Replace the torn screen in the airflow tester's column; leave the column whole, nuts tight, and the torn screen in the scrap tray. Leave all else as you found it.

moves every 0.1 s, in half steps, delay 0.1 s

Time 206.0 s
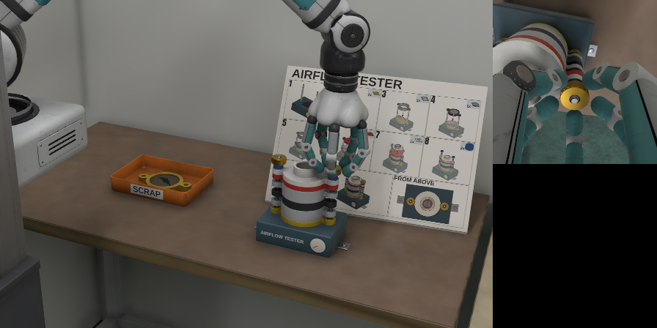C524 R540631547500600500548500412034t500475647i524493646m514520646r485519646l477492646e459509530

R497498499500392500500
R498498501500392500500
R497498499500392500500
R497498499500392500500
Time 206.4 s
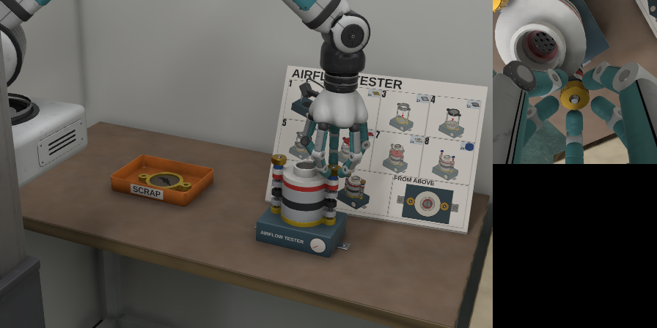C524 R541631547500600500596500472033t500475647i524493646m514520646r485519646l477492646e459509530

R497498499500392500500
R497498499500392500500
R497498499500392500500
R497498499500392500500
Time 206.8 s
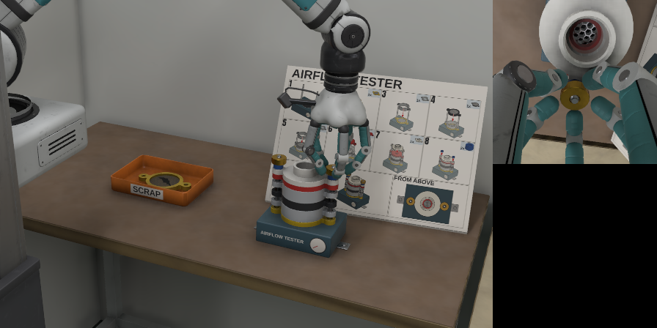C524 R540631547500600500587500550033t500475647i524493646m514520646r485519646l477492646e459509530

R498498501500392500500
R498498501500392500500t500501499
R497500499500392500500t500505499i497500500m498497500r502498500l504501500
R497500499500394500500t500505500i496501501r502497501
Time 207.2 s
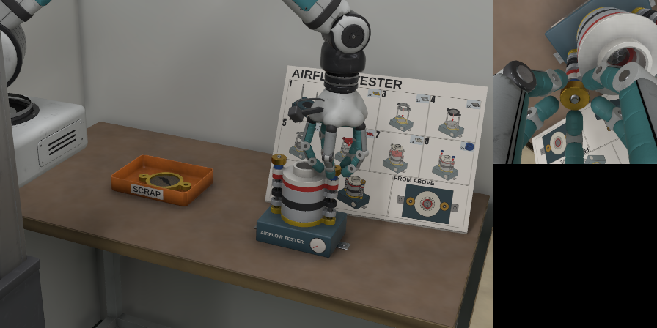C524 R541631547500600500525500597033t500475647i524493646m514520646r485519646l477492646e459510530

R497500499500448500500i496501500m498496500l504501500
R497498499500532500500t500504500i495501500m498496500r503497500l505502500
R497498499500590500500t500499500i495502500m498496500r504496500
R498498501499606498500i500501500m499500500r501499500l505502500
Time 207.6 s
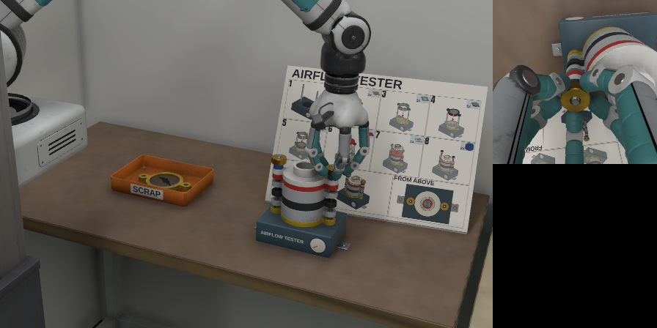C524 R541631547500600500493500600026t500480647i520493647m513517647r487517647l480494647e459510530

R496498501499608498500t500505498i494503497m496496497r503495497l505501497
R496500499502608499500t500510496i489504493m493492494r506490493l511503493
R497500499502608499500t500513494i484505491m491488492r509487491l516504490
R497498499500608500500
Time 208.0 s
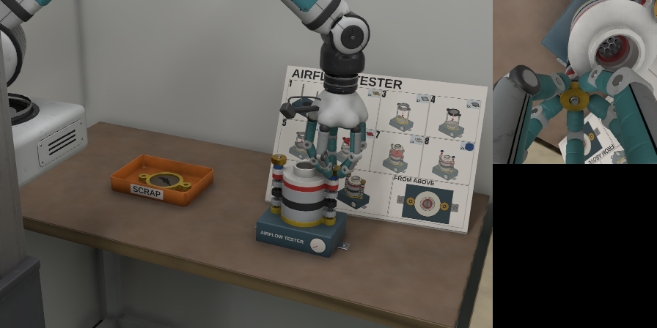C524 R540632547500600500566500575023t500480647i519494647m512516646r489516647l481495647e459510530

R498496501500608500500l514504492
R498496501500608500500
R498496501500608500500
R498496501500608500500
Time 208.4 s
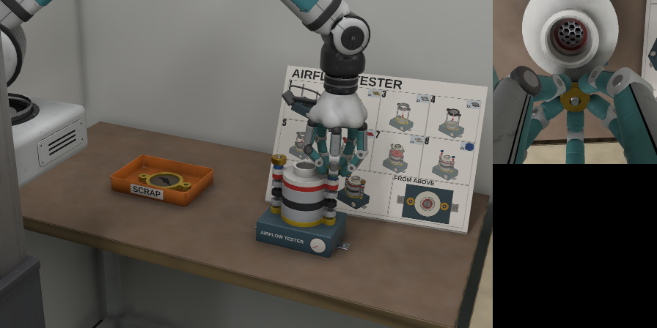C524 R540632547500600500600500506023t500481647i518494646m512515646r489516646l482495646e459510530

R498496501499608498500
R498496501499610498500
R498496501500610500500
R498496501500608500500
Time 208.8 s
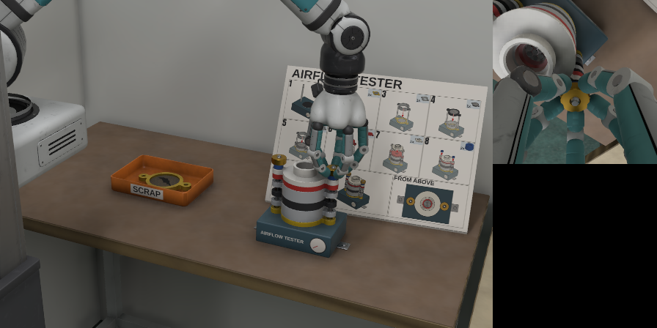C524 R540632547500600500574500432023t500481647i518494646m512515646r489516646l482495646e459510530

R498496501499608498500
R497496499499608498500i486505492m490489492l515502492
R497496499500608500500
R497496499500608500500t500512494i487506492m489490492r506486492l515500492
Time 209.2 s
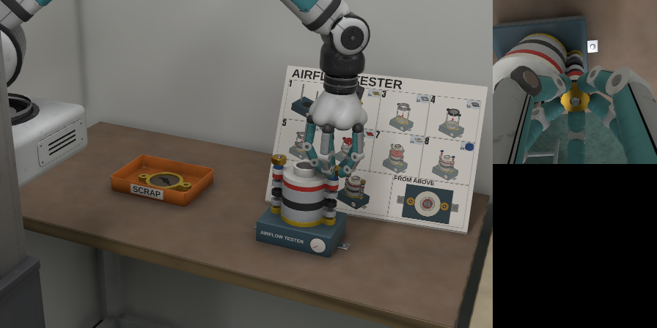C524 R540632547500600500503500400023t500481646i518493646m513514646r490517646l482497646e459510530

R497496499499608498500
R497496499499608498500i488508493m487492493l516498493
R497496499500610500500
R497496499500586500500i489510493m486493493r503485493l516495493
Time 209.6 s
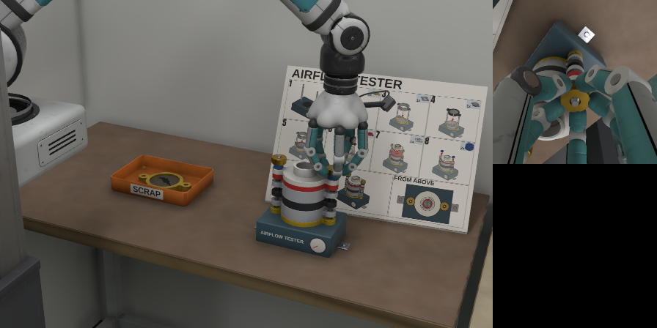C524 R540632547500600500432500427022t500481646i517491646m514513646r492517646l481498646e459510530

R497496499500544500500
Ri490513493m484493492r501483493l517492492
hold
Ri491515493m484494492r500483493l517491492
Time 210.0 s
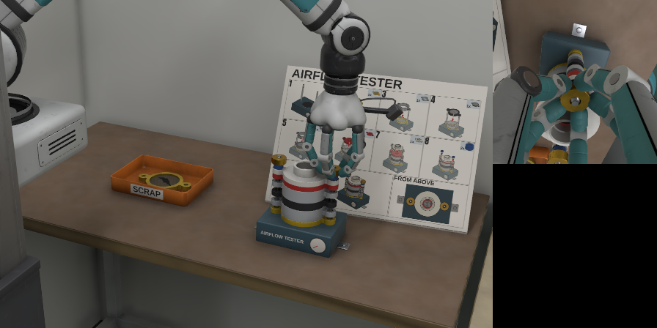C524 R540632547500600500409500458022t500481646i517490646m514514646r493517646l481499646e459510530

hold
Rt500512493i491516492r499483492l517491492
hold
R497494499
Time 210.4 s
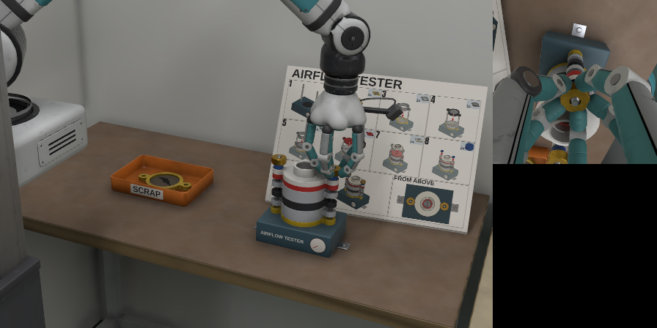C524 R540632547500600500409500458022t500481646i517491646m512515646r492517646l481498646e459510530

Rm487492493r499483493
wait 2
Rt500506497i494505497m494496497r502492497l508498497
R497492499t500501500i499500500m500500499r501500500l500501500
Rt500499500i501500500m500501500r500501500l499500500
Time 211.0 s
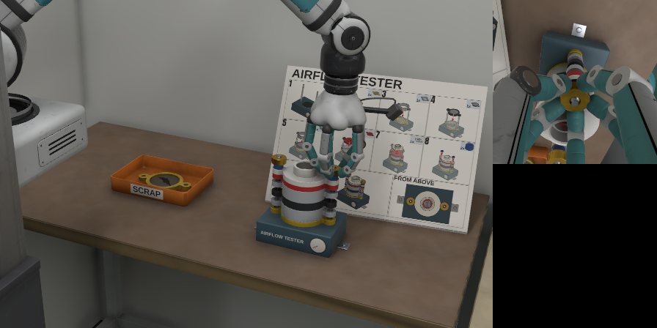C524 R540632547500600500409500458022t500481646i518492646m511516646r490516646l481498646e459510530

hold
Rt500499499i501501499m500500499r499500499l500498499
Ri501500499m501501499r499500499l500498499
R497498499t500497499i503499499m502503499r498502499l497498499
